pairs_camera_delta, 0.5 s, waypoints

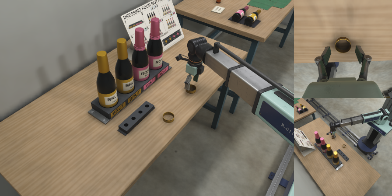R 228 -74 1309, 0 71 70, 63 -55 55, 72. Camera 911, 0 -71 -70

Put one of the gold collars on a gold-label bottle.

position x=+0 y=+15 z=+13
